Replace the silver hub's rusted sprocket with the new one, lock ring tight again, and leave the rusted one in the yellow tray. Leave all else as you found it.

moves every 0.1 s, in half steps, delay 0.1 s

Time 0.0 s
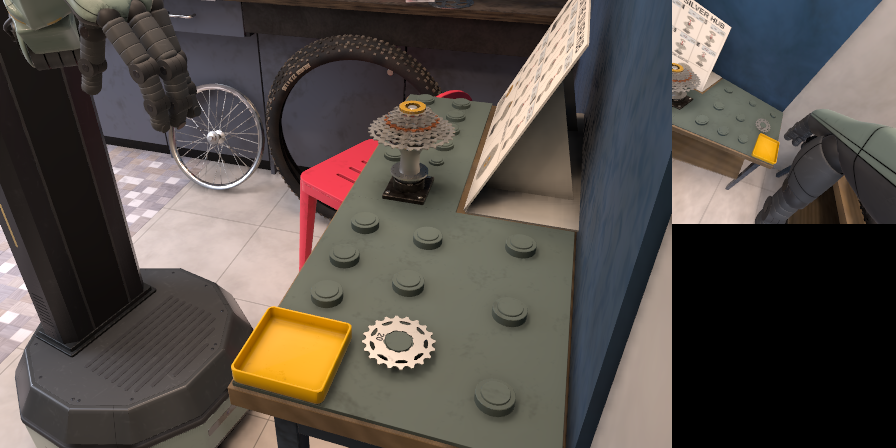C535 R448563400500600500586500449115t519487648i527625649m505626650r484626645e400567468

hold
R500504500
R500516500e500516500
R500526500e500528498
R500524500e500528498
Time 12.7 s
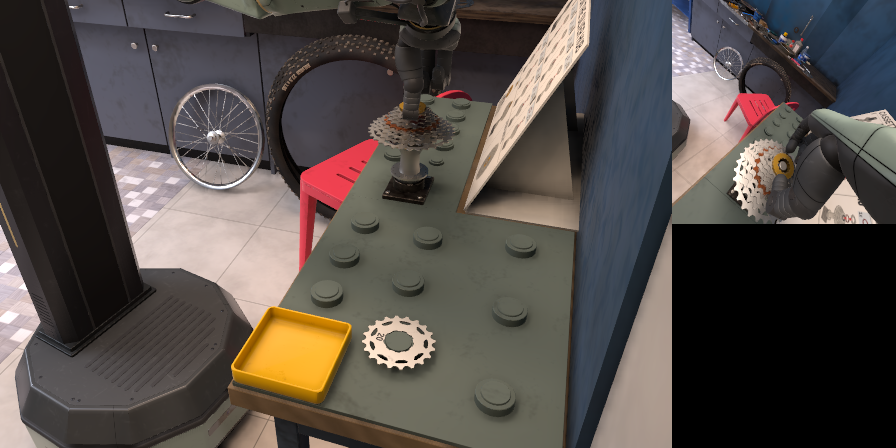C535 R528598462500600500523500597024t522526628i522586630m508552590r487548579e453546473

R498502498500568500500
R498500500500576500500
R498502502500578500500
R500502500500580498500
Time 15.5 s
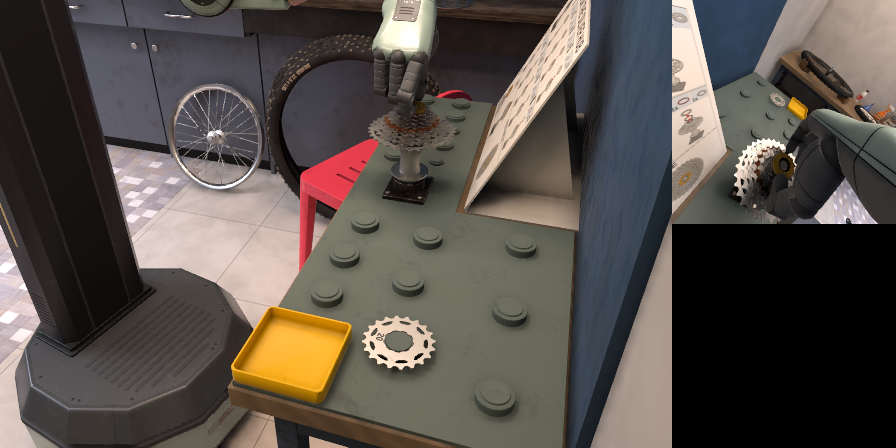C535 R528598462500600500468500405022t522528628i522585630m508552590r487548579e450559504

Ri500496500
Rt500501499i500497499
Rt501509497i502489496m500500497r500500498
Rt502517493i504482491m500500496r500500496
Rt502521492i504480490
R500500500500484500500t502522492i504478490m500500496r500500496
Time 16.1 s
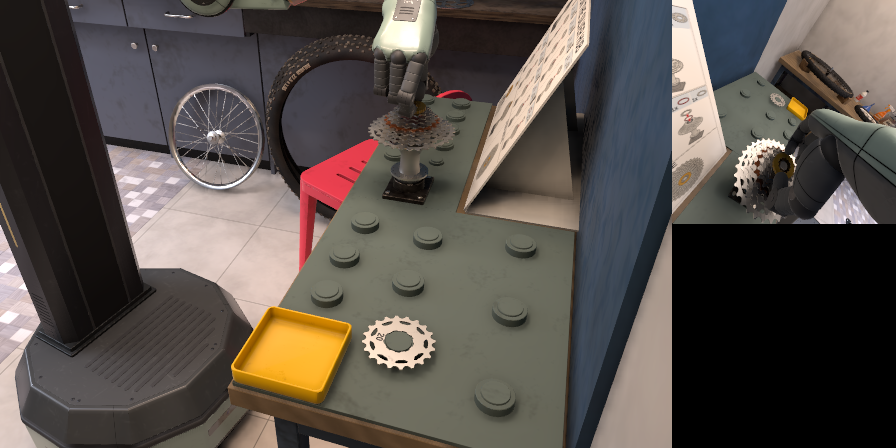C535 R527598462500600500468500405019t522529629i523582631m508553587r487548577e450559504

R502502500500450500500m500500496r500500497
R502502500500426500500i503479490m500500496r500500497
R500502500500420500500t503520492m500500496r500501497
R500502500500420498500t503519492i503481491m500500496r500501497
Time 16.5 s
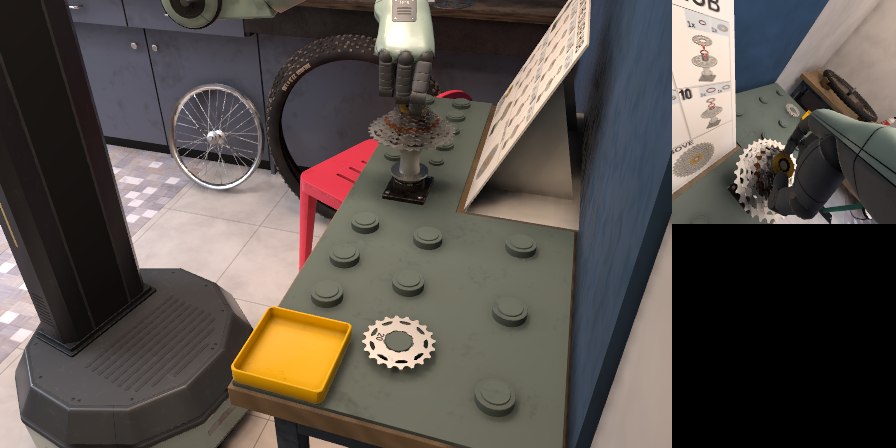C535 R528598462500600500500500400018t522530629i524582631m508553582r487548573e442565504

R500502500500422498500t502518492r500501497
R500502500498424498500i503482492m500500497r500501497
R502502500498426498500t501517493m500501497
R502502500500428500500r500501498
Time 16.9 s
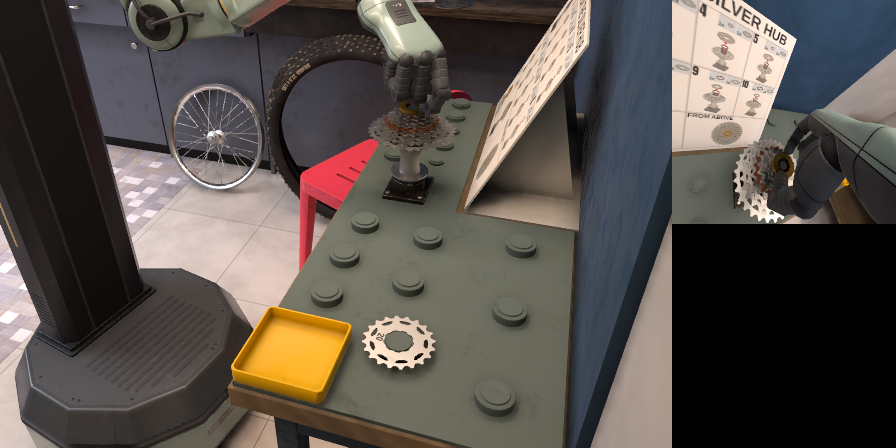C535 R528598462500600500562500422018t523530629i523582631m508553578r487550569e427574502

R502502500502428500500i503483492r500502499
R502502500502430498500
R500502500500430498500t502516494
R502502500500430500500
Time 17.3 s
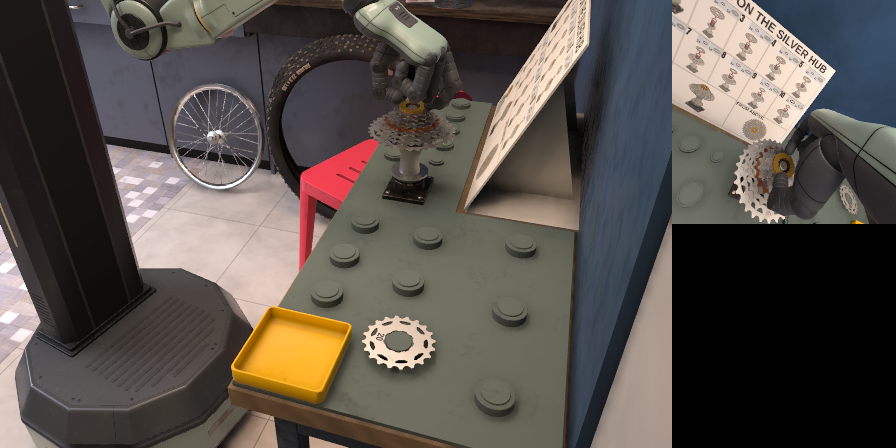C535 R528598462500600500592500460019t522530629i523582631m508554576r487552567e425574497

R502502500500430500500
R502502502500428500500i503484493
R500502502500426500500
R500502502502424500500
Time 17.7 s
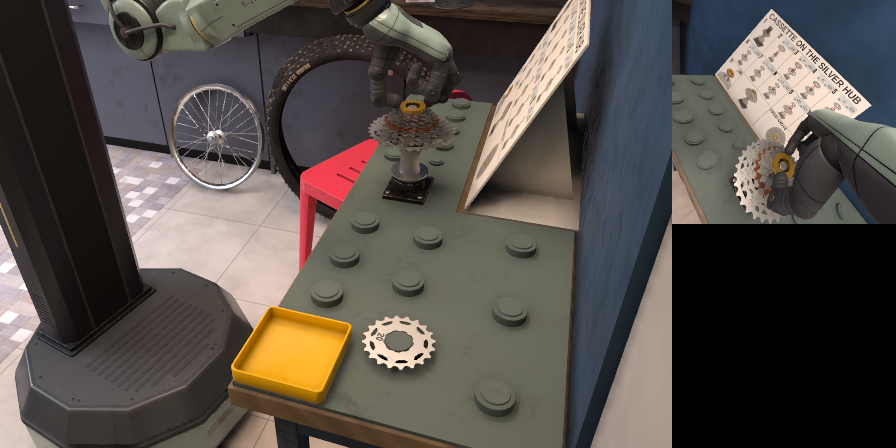C535 R528598462500600500599500514019t522530629i523582631m508554576r487552567e428571490

R502502502502422500500
R500502502500420500500
R500502502500420500500
R500502502500424502500
